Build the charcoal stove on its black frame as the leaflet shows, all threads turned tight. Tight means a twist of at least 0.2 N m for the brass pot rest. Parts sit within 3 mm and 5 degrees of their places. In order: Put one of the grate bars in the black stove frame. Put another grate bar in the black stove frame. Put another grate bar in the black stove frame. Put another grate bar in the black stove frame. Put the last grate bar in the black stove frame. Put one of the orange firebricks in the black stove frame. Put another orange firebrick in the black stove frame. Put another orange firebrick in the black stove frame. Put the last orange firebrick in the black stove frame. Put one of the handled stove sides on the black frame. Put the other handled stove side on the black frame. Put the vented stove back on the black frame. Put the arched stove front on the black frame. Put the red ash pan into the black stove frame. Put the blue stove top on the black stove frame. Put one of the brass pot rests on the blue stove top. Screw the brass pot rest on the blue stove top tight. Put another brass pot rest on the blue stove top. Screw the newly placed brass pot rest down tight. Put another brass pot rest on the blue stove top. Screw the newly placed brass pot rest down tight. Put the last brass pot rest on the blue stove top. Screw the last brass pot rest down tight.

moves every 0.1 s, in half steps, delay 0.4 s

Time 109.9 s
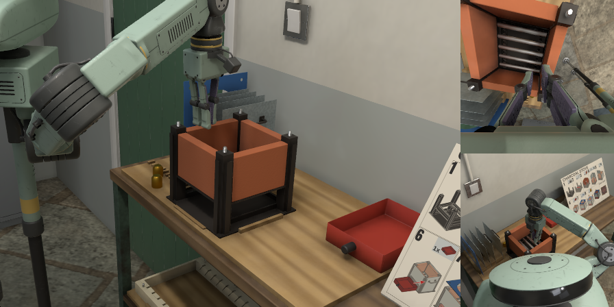C523 R492590517503600503435504424016e441562445

R520492555501462492500
R522492555501462490500
R522492555501462490500
R522492557501460490500e548510535
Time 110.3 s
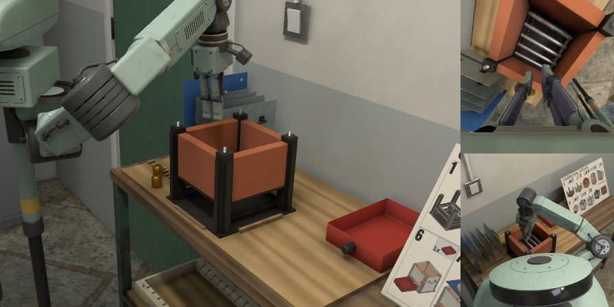C523 R496589528507600506459508409016e452563450

R522496555501462490500
R522498555501462490500
R522498555501462490500
R522496557499462488500
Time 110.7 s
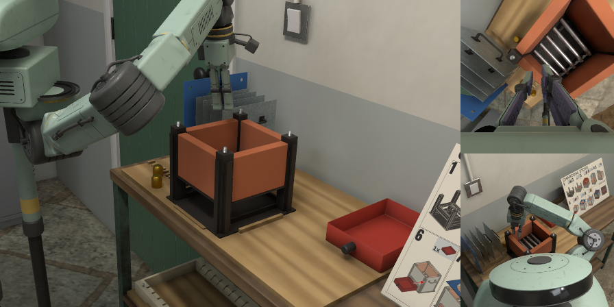C523 R501587540511599509486510401016e461563457

R522494555499462488500
R520490555499462488500
R519490551499464488500
R519492551497464488500
